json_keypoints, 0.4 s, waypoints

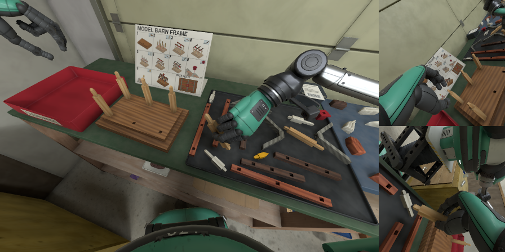R 342 -122 145, 32 48 -81, -83 55 0, 15, tips 14 35 126, 21 65 127, 3 65 127, -10 40 66, -21 39 59. L 534 319 301, 18 -29 -94, -48 81 -34, 27, tips 15 -26 125, 24 -68 125, 6 -68 126, -10 -40 66, -21 -39 60. Base. Camera 138 -7 442, 62 -6 -78, -8 -100 1
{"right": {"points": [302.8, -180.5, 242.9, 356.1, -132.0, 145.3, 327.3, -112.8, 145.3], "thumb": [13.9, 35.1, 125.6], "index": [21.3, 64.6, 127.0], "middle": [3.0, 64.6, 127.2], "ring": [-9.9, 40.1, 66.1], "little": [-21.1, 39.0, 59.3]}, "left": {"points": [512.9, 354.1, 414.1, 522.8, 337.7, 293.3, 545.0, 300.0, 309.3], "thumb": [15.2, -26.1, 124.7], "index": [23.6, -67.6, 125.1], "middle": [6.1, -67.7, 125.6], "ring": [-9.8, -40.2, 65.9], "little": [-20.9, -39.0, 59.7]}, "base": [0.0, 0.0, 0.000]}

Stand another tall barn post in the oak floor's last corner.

{"right": {"points": [344.7, -95.6, 206.7, 403.7, -7.9, 148.9, 385.6, 1.8, 148.8], "thumb": [14.1, 57.1, 117.9], "index": [21.3, 54.4, 124.9], "middle": [3.9, 55.4, 123.6], "ring": [-10.0, 40.2, 65.5], "little": [-21.6, 39.0, 59.2]}, "left": {"points": [512.8, 354.4, 414.0, 522.6, 337.9, 293.2, 545.0, 300.0, 309.3], "thumb": [15.5, -26.1, 124.7], "index": [23.9, -68.4, 125.7], "middle": [6.3, -68.4, 125.4], "little": [-20.6, -39.1, 59.8]}, "base": [0.1, 0.1, 0.000]}
